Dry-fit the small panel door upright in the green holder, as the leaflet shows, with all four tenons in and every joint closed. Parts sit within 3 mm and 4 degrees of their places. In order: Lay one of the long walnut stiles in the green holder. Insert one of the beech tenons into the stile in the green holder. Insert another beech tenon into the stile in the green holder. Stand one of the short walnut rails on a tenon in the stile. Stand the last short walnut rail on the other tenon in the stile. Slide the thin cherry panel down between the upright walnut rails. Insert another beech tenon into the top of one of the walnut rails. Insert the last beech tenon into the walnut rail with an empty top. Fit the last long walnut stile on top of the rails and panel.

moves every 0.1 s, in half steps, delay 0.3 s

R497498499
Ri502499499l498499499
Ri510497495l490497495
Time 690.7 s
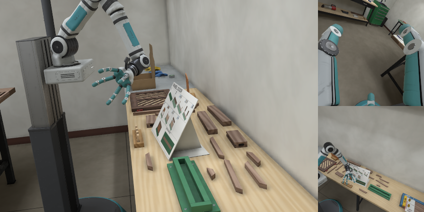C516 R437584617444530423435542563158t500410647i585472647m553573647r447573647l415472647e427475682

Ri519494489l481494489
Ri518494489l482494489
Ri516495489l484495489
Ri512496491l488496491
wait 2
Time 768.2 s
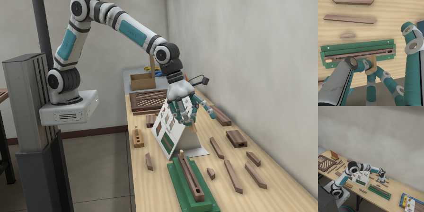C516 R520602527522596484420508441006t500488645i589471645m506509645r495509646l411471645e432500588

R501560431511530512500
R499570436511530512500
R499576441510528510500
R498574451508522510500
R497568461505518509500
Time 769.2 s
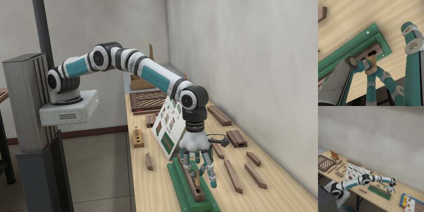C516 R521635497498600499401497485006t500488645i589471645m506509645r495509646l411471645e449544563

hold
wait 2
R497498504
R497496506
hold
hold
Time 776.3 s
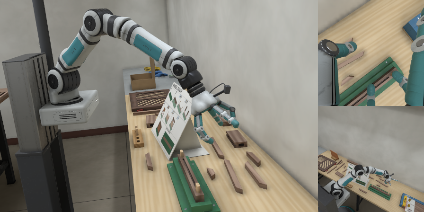C516 R543606513542587473409538483095t500444647i613463629m533545646r467545647l387463629e441510583

B519548500
B521554500
B522556500
B521554500
B519548500
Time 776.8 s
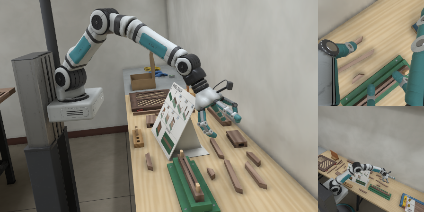C516 R551606532542587473409538483095t500444647i613463629m533545646r467545647l387463629e449510605

B515539500
B511528501
B506515501
hold
R497500495500500500500
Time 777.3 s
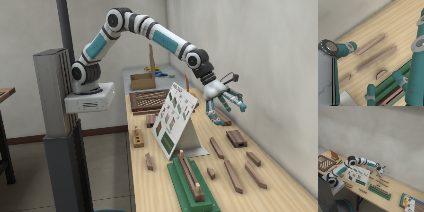C516 R560606557542587473409538483095t500444647i613463629m533545646r467545647l387463629e457510626

hold
hold
hold
hold
hold
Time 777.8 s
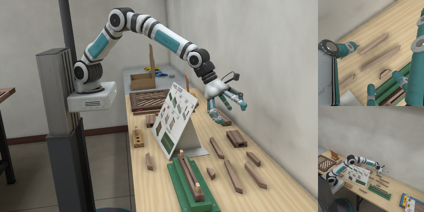C516 R561606560542587473409538483095t500444647i613463629m533545646r467545647l387463629e458510630

hold
R500502509503500501500
R507510521504502503500
R514520538507502505500
R520530553513502507500
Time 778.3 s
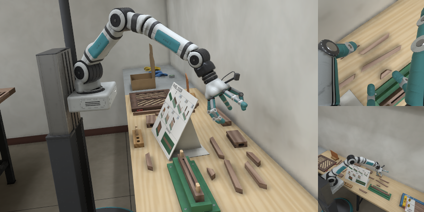C516 R562607561541587474409538483095t500444647i613463629m533545646r467545647l387463629e459510630

R523538567516504509500
R526542577516506512500
R527544579516506512500
R525546580516506512500
R524546581516504512500
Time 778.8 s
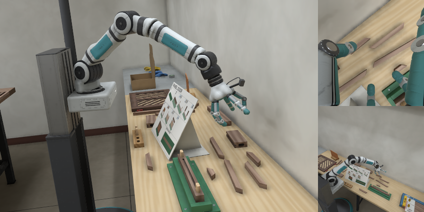C516 R568616576534593483406532490095t500444647i613463629m533545646r467545647l387463629e465515633

R522544582514504513500
R522544582513506516500
R522546582512504514500
R519546581509500513500
R516544580508498510500
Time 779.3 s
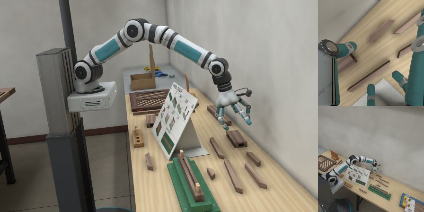C516 R574629598521598494402521499095t500444647i613463629m533545646r467545647l387463629e475525638

R513540573504496507500
R510536563502494504500
R508524544500494500500
R503514526502496499500
R500504512
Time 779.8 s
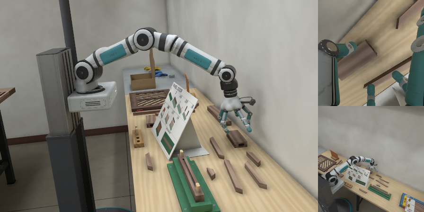C516 R579641619512599500401512498095t500444647i613463629m533545646r467545647l387463629e482535644

R499500503
hold
hold
hold
hold
hold
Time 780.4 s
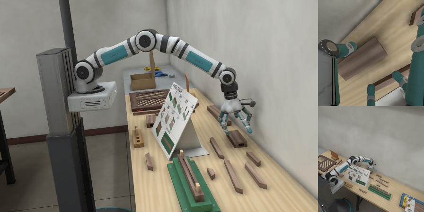C516 R580643623512599501401512496095t500444647i613463629m533545646r467545647l387463629e483536646

R497496499
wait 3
R499504498t500504500m498497500r502497500
R500512500t500505500m497496500r503496500
R503526501498498501500t500505500r503496500
R503536501t500505500m497496500r503496500
R503542501t500505500m497496500r503496500
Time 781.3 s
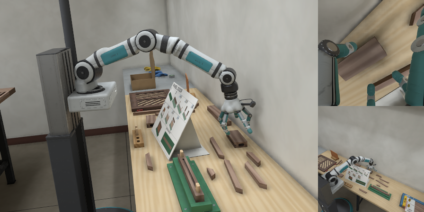C516 R580644622512599501401512496093t500446647i613463629m532544646r468544647l387463629e483536646

R504544500t500505500m497496500r503496500
R504540500t500505500m497496500r503496500
R503532501t500505500m497496500r503496500
R501524502t500505500m497496500r503496500
R500516500t500505500m497496500r503496500
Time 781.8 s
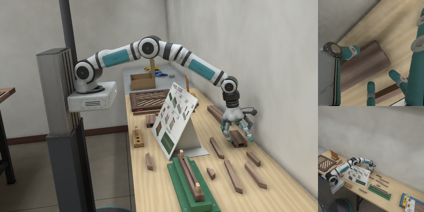C516 R581656622512599500401512495077t500454647i613463629m527538646r473538647l387463629e487545645

R500510500t500505500m497496500r503496500
R500504500t500501500m497496500r503496500
Rt500508497i499500501m496495498r504494498l501500501
R497500499t500525489i497501503m488482492r512481492l504501504
Rt500539478i494502506m481472484r519471483l506502505
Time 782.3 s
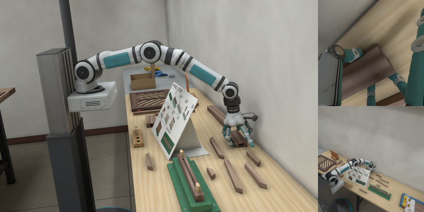C516 R582660623512599500401512495066t500460647i613463629m524533647r476534647l387463629e488549645

Rt500542474i492503507m480469482r520469481l507503506
Rt500542474i493503506m484469483r517468482
Ri494502505m488469484r511468484
Ri494502505m490468484
R497498499i494502504m490467483r509466483
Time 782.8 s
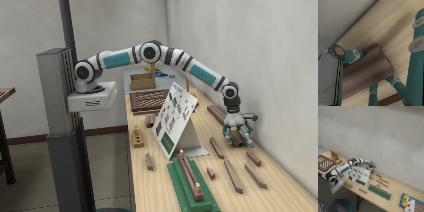C516 R582660623512599501401512495056t500463645i606466635m516532644r485532644l389463630e488549645

R497490499i497501502m491467483l506502505
R497478499i498500501m492466483r508466483
R498466501499498498500t500541474i497501502m493466484r507466483l506503505
R499450498498498496500t500541475r506465483l506503505
R497436495495498496500
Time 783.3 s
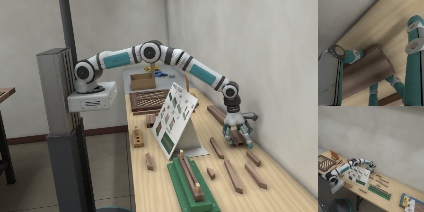C516 R582659622512599501401512495056t500463645i599468640m516531644r485532645l392464633e487548645

R500420488492496490500t500540475m495466484r504465483l506503505
R501410486491494487500
R501398481489494483500m496466484r503465483l506503505
R501392477485492481500
R502392471482490480500m497466485r501464483
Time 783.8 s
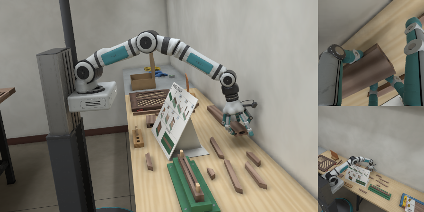C516 R583641620519598496402518491055t500463645i596469642m516531644r485531645l394465635e482533646

R502394467481488478500
R504398461479486478500m499466485r500464483l506503505
R505400459476486477500r499464484
R504402457475484479500m500465486r498464484
R505404456473484480500
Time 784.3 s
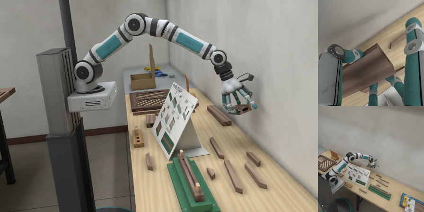C516 R584612612539590482409534477056t500462645i596469642m517531644r485531645l395465636e470513648

R505410454472484481500m502465486r497463484
R505418454472484481500
R504426457473484480500m503465486r496463484
R503432460474484482500
R501440461473482480500t500541475m504465486r494463484
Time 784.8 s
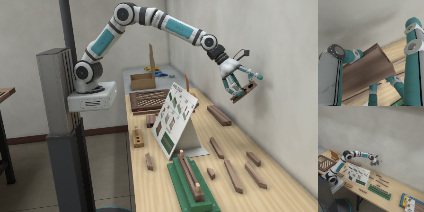C516 R587589600556577470420541456056t500462645i596469642m517531644r484531645l396465637e462504649

R500446463475482479500
R500450463475482479500
R501454465475480479500
R500462466476480481500
R499464469476480481500
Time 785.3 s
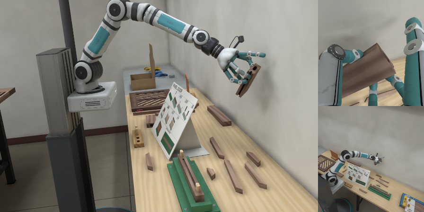C516 R589571588576554464439540432056t500462645i596469642m517530645r484531646l396465637e453498647

R499470469476478481500
R499474469476478481500
R497480470477478483500
R498482471477476483500
R497488474477476483500
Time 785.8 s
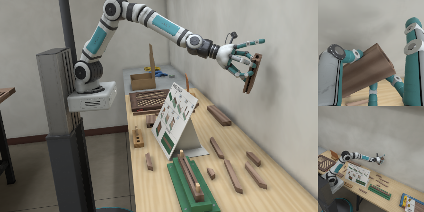C516 R589563581589534470459532415056t500462645i596469642m517530645r484531646l396465637e451498643

R497492474477476483500
R495500475477476483500
R494504476477476483500
R494506481481478486500
R496506484484480488500
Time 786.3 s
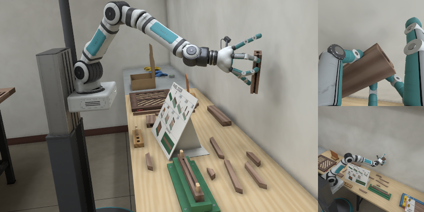C516 R590559573598512487486514402056t500462645i596469642m517530645r484531646l396465637e454504632

R496504489488486491500
R495502496493492492500
R496500500
R496496502499498498500
hold
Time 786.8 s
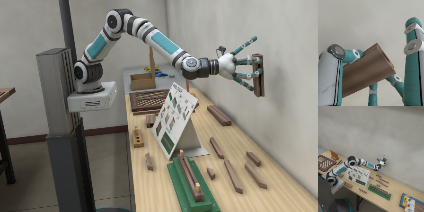C516 R589561569600501502502502400056t500462645i596469642m517530645r484531646l396465637e456512624

hold
hold
hold
R499496503
R498496505
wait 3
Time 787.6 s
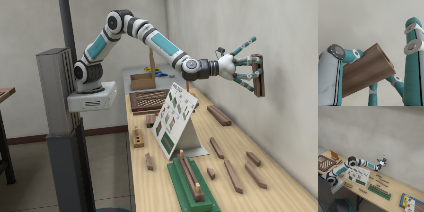C516 R589561569600501503503501400056t500462645i596469642m517530645r484531646l396465637e457512624

hold
B494500500
B483501500
B470502500
B458503500
B449503500
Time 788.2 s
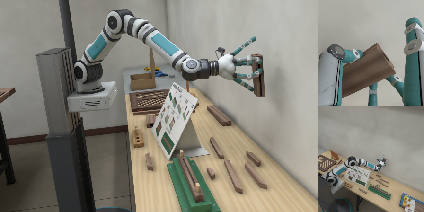C516 R588562569600501503503501400056t500462645i596469642m518530645r484531646l396465637e453512624

B442503501
B438504501
B436504500
B436504500
B439504500
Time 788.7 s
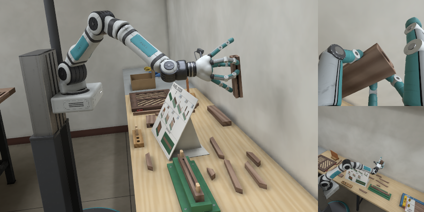C516 R561561571600501503503501400056t500462645i596469642m518530645r484531646l396465637e425512626

B444503500
B452503500
B461502500
B472502500
R503500501 B484501500
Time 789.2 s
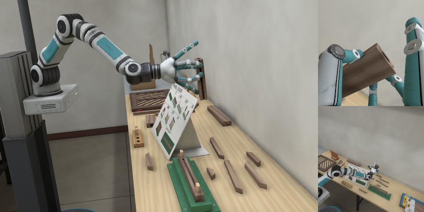C516 R528561573600501503503501400056t500462645i596469642m518530645r484531646l396465637e394512628

hold
hold
hold
hold
hold
